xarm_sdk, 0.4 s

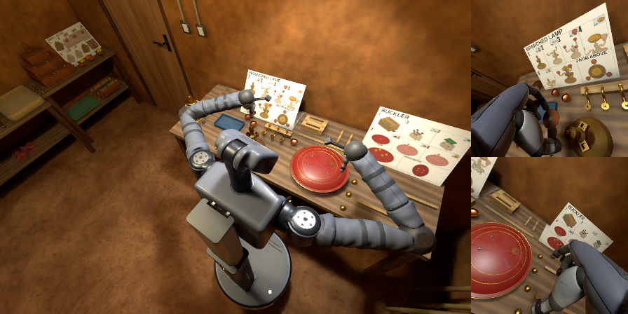R 470 -240 312, 0 0 -100, 100 0 0, 61, tips 15 -5 124, 15 98 126, 6 44 75, -10 40 66, -21 39 59. L 526 301 297, 0 0 -100, -84 -55 0, 18, tips 16 -23 107, 18 -68 108, 6 -44 67, -10 -41 60, -21 -40 54. Base. Camera -213 -275 1165, 41 44 -80, 60 -79 -12
right.set_servo_cartesian([470.3, -240.2, 312.3, -179.7, 0.0, 89.7])
right.set_gripper_position(537)
right.move_thumb(15.1, -4.7, 124.4)
right.move_index(14.9, 98.3, 125.7)
right.move_middle(6.5, 43.6, 74.5)
right.move_ring(-10.0, 39.9, 66.0)
right.move_little(-21.2, 39.4, 59.2)
left.set_servo_cartesian([525.7, 300.6, 296.9, 179.8, -0.1, -56.6])
left.set_gripper_position(161)
left.move_thumb(16.3, -23.0, 107.1)
left.move_index(17.6, -68.2, 108.0)
left.move_middle(6.2, -44.3, 67.0)
left.move_ring(-9.8, -41.3, 59.6)
left.move_little(-21.3, -40.3, 53.8)
base.move(0.0, 0.0, 0.0)

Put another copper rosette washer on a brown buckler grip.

right.set_servo_cartesian([470.2, -240.6, 311.9, -179.7, -0.1, 89.7])
right.set_gripper_position(538)
right.move_thumb(14.7, -4.9, 124.7)
right.move_index(14.8, 98.3, 125.9)
right.move_middle(6.5, 43.6, 74.6)
right.move_ring(-9.7, 40.0, 66.5)
right.move_little(-20.6, 39.5, 58.3)
left.set_servo_cartesian([543.9, 199.8, 296.6, 179.9, 0.0, -60.3])
left.set_gripper_position(133)
left.move_thumb(15.6, -24.3, 106.2)
left.move_index(18.2, -64.3, 106.7)
left.move_middle(6.2, -44.3, 67.9)
left.move_ring(-10.0, -41.4, 60.0)
left.move_little(-20.8, -40.1, 54.8)
